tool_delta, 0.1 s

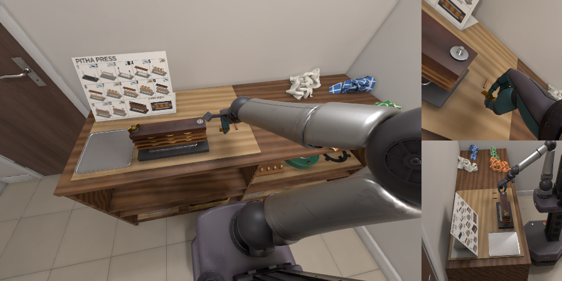R 61 512 458, 0 100 0, -18 0 98, 6, tips 15 31 124, 16 60 125, 7 44 69, -10 41 61, -21 40 55. Base. Camera 599, 0 79 61, 100 0 0

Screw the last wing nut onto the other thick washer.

R499501496500500500494t500503499i500497499m500500500r500500500l500500500 B500500500
